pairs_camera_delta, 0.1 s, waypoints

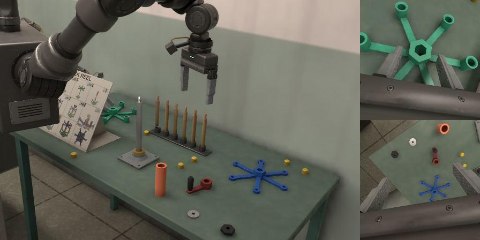R 46 -77 1095, -6 91 40, -56 -36 75, 110. L -351 -69 1899, 70 71 9, -26 37 -89, 60. Base. Camera 766, 6 -91 -40

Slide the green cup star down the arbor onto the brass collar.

R: position x=+1 y=+1 z=+0 | L: position x=+17 y=+17 z=+3 rotation rx=+0.3 ry=+0.3 rz=-0.1 | base forward=+1 left=+0 turn_left=+0.0
